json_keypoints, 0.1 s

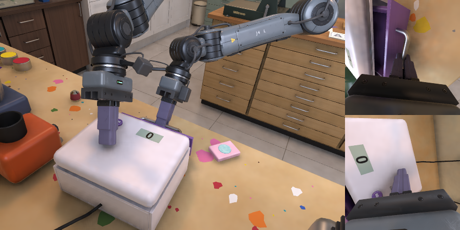R 720 -19 128, 50 34 -80, 85 -1 53, 0. L 537 -11 44, 60 6 -80, -79 -10 -60, 9. Camera 966 250 454, -71 -38 -60, -52 85 7
{"right": {"points": [660.1, -59.7, 223.5, 711.9, -18.9, 122.7, 728.9, -19.1, 133.4]}, "left": {"points": [464.7, -18.5, 139.6, 525.2, -12.2, 35.2, 547.9, -9.5, 52.4]}}

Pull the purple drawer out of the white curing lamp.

{"right": {"points": [658.7, -60.3, 218.0, 709.8, -19.8, 116.8, 726.9, -20.0, 127.3]}, "left": {"points": [431.8, -21.6, 139.0, 495.3, -15.1, 36.9, 511.2, -13.3, 48.9]}}
